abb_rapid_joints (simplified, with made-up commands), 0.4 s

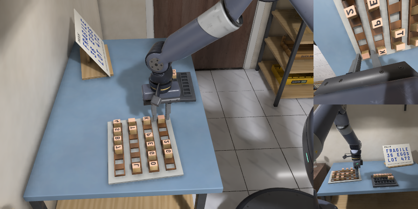R joints 1 61 70 0 49 64, 597 -9 39, -1 0 -100, 91 42 -1, 31. Torso joints 549. Camera 406 643 698, 22 -71 -67, -96 -29 -1
MoveAbsJ [1.1,61.1,70.1,0.1,49.1,64.3], v10, fine, tool0;
g_MoveTo 30.5;
Set_torso [549.0];

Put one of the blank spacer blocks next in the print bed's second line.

MoveAbsJ [1.1,61.2,70.1,0.1,49.0,64.3], v10, fine, tool0;
g_MoveTo 15.0;
